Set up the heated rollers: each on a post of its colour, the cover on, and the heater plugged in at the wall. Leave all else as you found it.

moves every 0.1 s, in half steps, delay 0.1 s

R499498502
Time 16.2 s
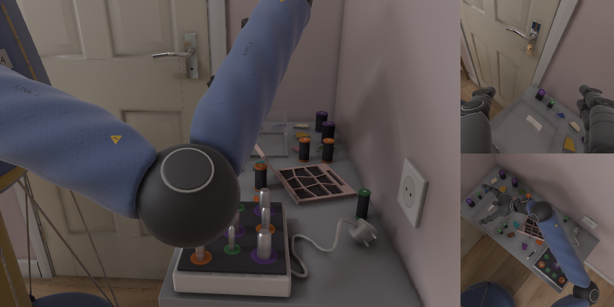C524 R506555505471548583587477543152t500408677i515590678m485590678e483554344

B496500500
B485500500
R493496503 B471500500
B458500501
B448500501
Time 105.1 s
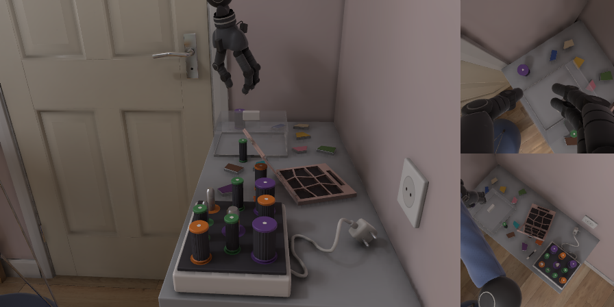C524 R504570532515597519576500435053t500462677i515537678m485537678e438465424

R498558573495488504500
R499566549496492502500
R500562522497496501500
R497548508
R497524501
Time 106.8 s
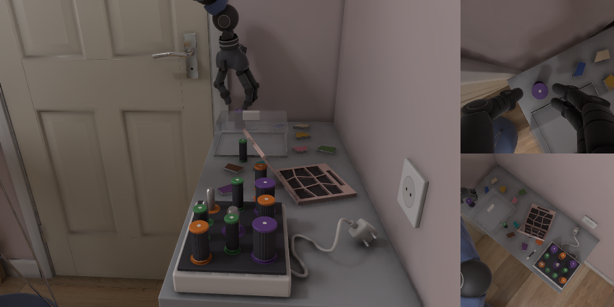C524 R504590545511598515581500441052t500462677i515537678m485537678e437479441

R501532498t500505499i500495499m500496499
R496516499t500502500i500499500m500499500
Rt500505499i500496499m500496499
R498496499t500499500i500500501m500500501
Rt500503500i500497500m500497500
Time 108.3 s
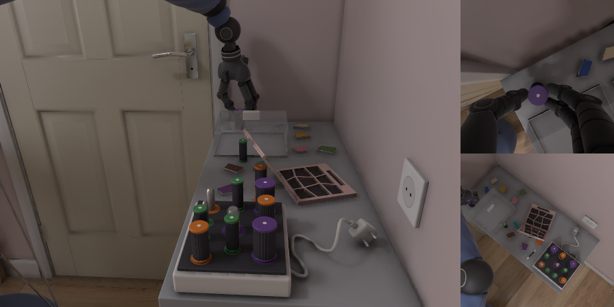C524 R504596545511598515581500441029t500474676i515525678m485524678e438482442

Rm500495499
hold
Ri500494498
Rt500507498
R498492499i500493498m500494498
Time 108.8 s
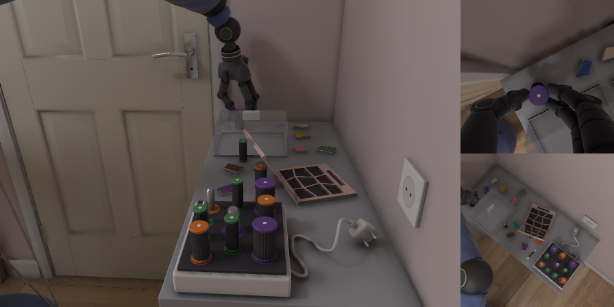C524 R504596545511598515581500441028t500474676i515525678m485524678e438482442

R498468499
R497438498t500508497
R496412488500510500500
R496400476500520500500
R496402459500528500500t500509497i500493498m500494498
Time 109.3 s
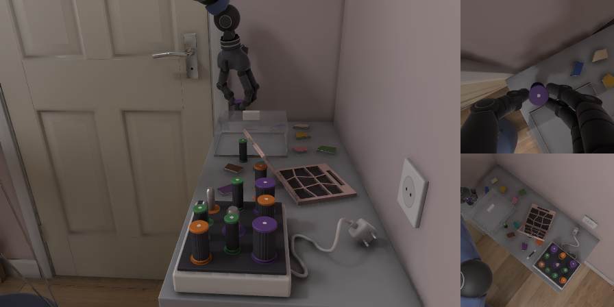C524 R504583544512598515578500437028t500474676i515525678m485524678e436471438

R495418442500534500500i500492498m500493498
R494438429500538500500
R494456422499538502500
R492472421499538502500
R494482422499538502500
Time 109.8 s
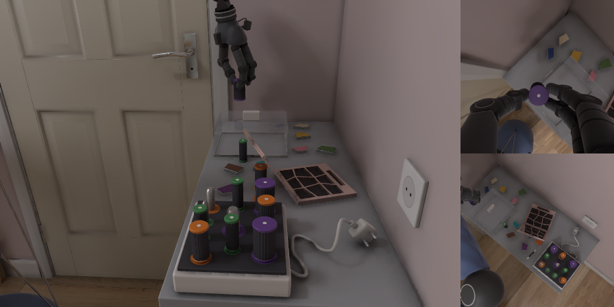C524 R504566526516598511554500416028t500474676i515525678m485524678e437462421

R493488424499538502500
R493490426499536502500e502488449
R493490431499536502500e494474458
R494490432500538500500e494474462
R494492432500538500500e489468466
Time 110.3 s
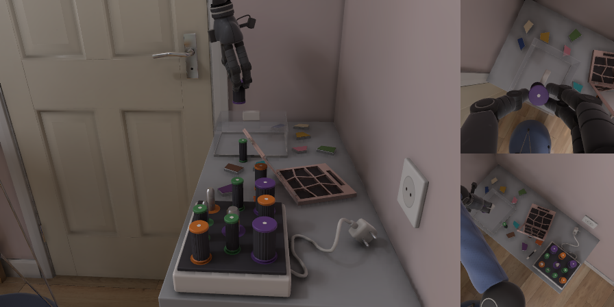C524 R503563506519598505522500403028t500474676i515525678m485524678e437456406

R495490435499538502500e489472469
R493490433499538502500e495486468
R494492436499536502500e493484471
R496492437497536501500e487474477
R495490439498538499500e491482477
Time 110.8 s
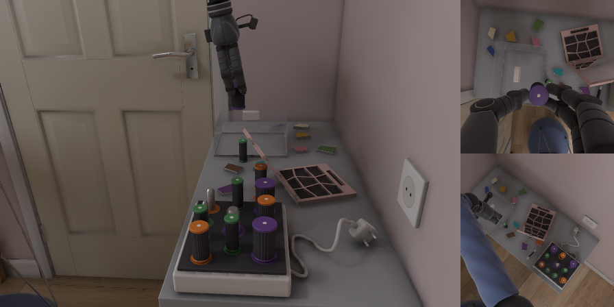C524 R502561488519598498488501401028t500474676i515525678m485524678e434448396

R495490439500538500500e498496467
R496494437499538502500e493488474
R496492437499538502500e487476484
R493490441499536502500e490484479
R493490441500536500500e497498472
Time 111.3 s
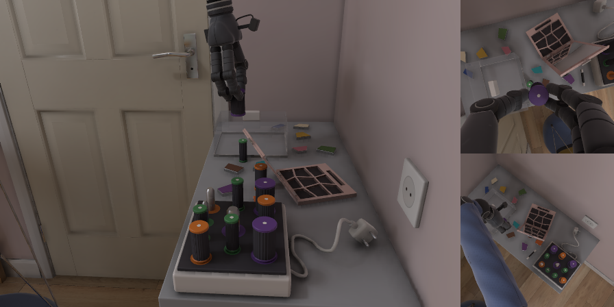C524 R501560471517598492455500411028t500474676i515525678m485524678e431443388

R495492439498538499500e492490476
R496492437497538501500e485478486
R495490439499536502500e489484481
R495490439500538500500
R496490437500538500500
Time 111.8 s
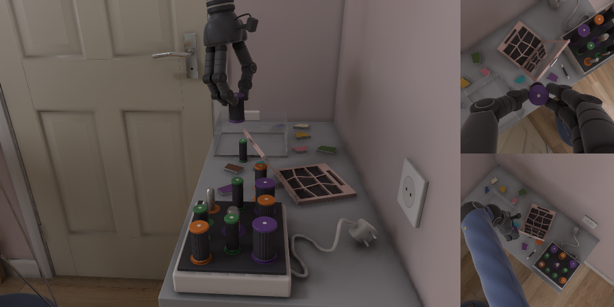C524 R500558454513598486427500431028t500474676i515525678m485524678e428439380

R496492437499536502500e489488481
R497490436499536502500e484478485
R496488437498538499500e489490476
R494490436498538499500e497506465
R494492432500538500500e493502467
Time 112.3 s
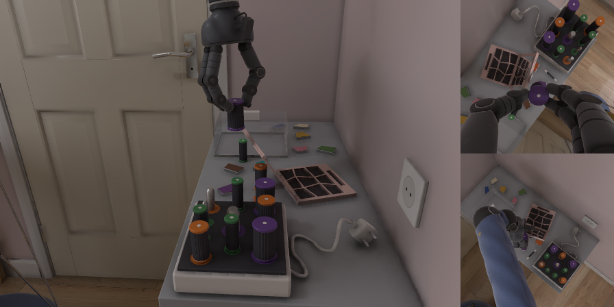C524 R499556437508598483408500460028t500474676i515525678m485524678e424437371

R496490430499538502500e485484478
R496488430499538502500e485486478
R496488430498536499500
R494490425498536499500
R495490420500538500500
